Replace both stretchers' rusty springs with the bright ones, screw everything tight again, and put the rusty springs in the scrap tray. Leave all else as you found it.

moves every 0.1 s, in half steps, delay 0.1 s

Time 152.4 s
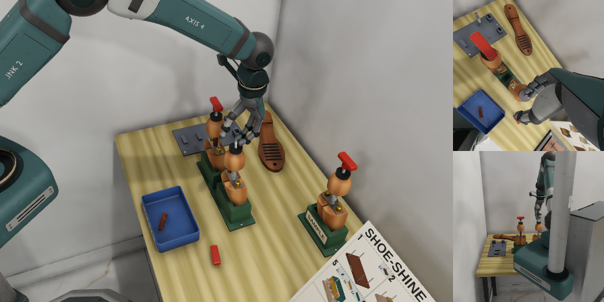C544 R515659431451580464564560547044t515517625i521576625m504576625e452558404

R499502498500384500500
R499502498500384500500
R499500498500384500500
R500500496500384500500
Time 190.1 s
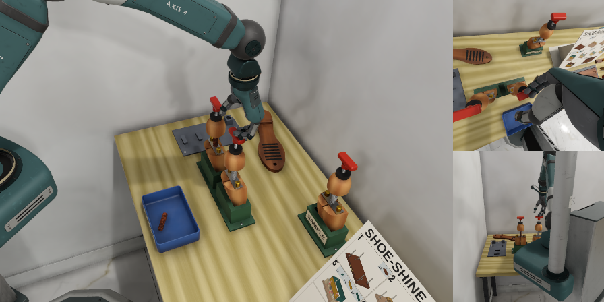C544 R515650435455580539563559450043t515517624i521575625m504575625e444550399

R506518506499618506500i502510501
R507518503499616503500i502510501m498511502
R506520501499618503500
R507520500499616503500i502511501
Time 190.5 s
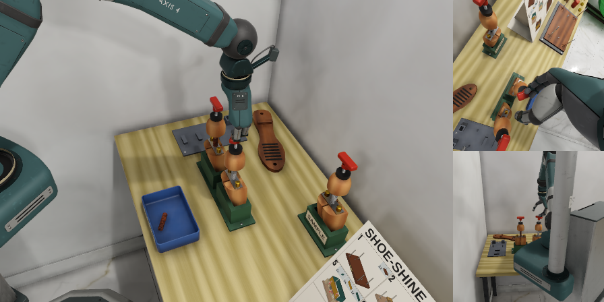C544 R518650436499580561503561420043t515517624i521575625m504575625e442549399

R507520500499614503500m498512502
R506518499498598501500
R504516500500578500500
R507506503500546500500m499511502
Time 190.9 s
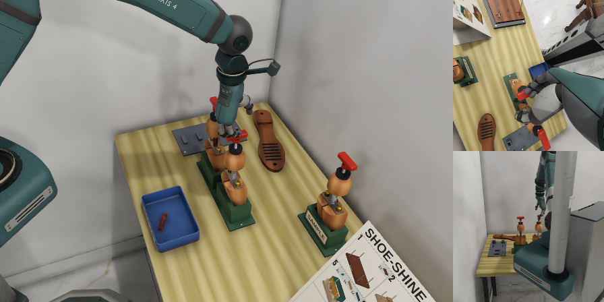C544 R521650435542580543444560443044t515517624i521575625m504576625e441549401

R509494506500514500500
R504490507500476500500
R497492502502444499500m500504500
R491494501502416499500i500501499m500500499
